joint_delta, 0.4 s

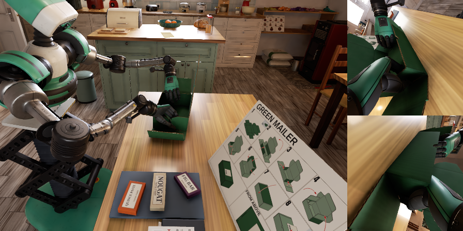R joints 79 40 -87 108 27 -46 -10, 582 -27 823, 72 -21 -66, 18 98 -10, 0, tips 14 39 124, 20 51 126, 5 51 124, -12 50 120, -28 48 109. L joints 57 43 -37 82 90 -81 -77, 570 207 828, 21 -3 -98, 9 100 -1, 0, tips 16 -42 124, 23 -53 125, 7 -56 126, -12 -44 119, -28 -51 109. Torso joints 190. Base. Camera 570 -871 1400, 1 85 -52, 100 0 3

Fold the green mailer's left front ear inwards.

R489502498501471503510500t511535481i499480491m500495498r501495497l501499500 L499500499501499500501501t500502500i500497500m502498500r500497500l500497500 B500500500
